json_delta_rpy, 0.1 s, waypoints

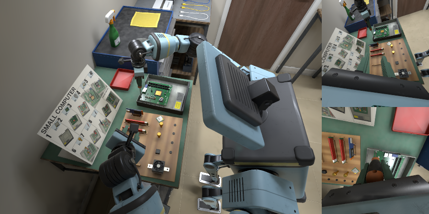R 619 -252 173, 4 3 -100, 34 -94 -1, 33. L 528 133 325, 16 -79 -59, -87 17 -47, 35. Base. Camera 365 417 911, 11 -57 -81, -98 -20 0

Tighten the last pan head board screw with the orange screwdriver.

{"right": {"position": {"x": -0.2, "y": 0.2, "z": -0.2}, "rotation": {"roll": -0.5, "pitch": 0.1, "yaw": 40.7}, "grip": 0.00}, "left": {"position": {"x": 0.1, "y": -0.2, "z": 0.1}, "rotation": {"roll": -0.3, "pitch": -0.3, "yaw": -0.2}}, "base": {"forward": 0.0, "left": -0.2, "turn_left": 0.0}}
